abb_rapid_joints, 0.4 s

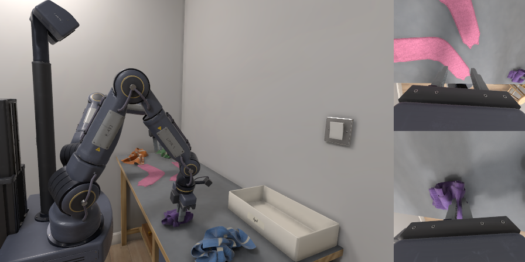R joints -21 28 -30 116 12 40 -16, 399 -183 795, -1 25 -97, 2 -97 -25, 11. L joints 56 31 59 82 -32 80 11, 474 352 932, 3 -25 -97, 13 -96 26, 55. Torso joints 409. Base. Camera 94 -906 1231, 44 89 -14, 90 -44 4
T_ROB_R: MoveAbsJ [-21.1,28.5,-29.6,115.6,12.3,39.9,-16.2], vmax, fine, tool0;
T_ROB_R: g_MoveTo 10.8;
T_ROB_L: MoveAbsJ [56.2,30.5,58.8,81.9,-31.5,80.3,10.9], vmax, fine, tool0;
T_ROB_L: g_MoveTo 55.0;
Set_torso [408.9];
Set_base [0.0,0.0,0.0];

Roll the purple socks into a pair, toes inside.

T_ROB_R: MoveAbsJ [-12.3,26.5,-30.9,113.8,10.7,42.3,-24.3], vmax, fine, tool0;
T_ROB_R: g_MoveTo 5.7;
